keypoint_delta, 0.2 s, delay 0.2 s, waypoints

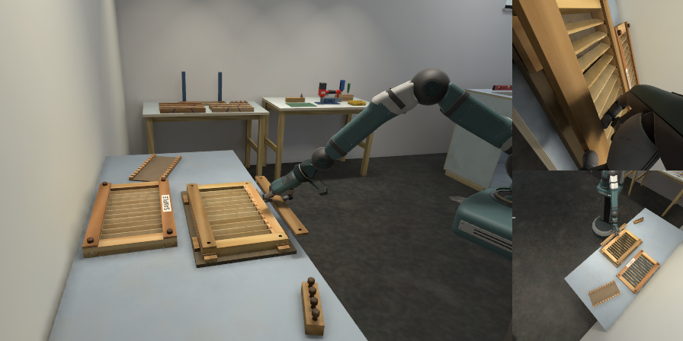R 98 548 1083, -13 86 50, -96 2 -28, 22, tips 17 22 106, 17 72 108, 6 45 63. Base. Camera 617, 2 37 93, 100 -5 0

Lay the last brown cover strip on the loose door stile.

R465513503488500496516500505t500511496i502489496m500500500 B501500500
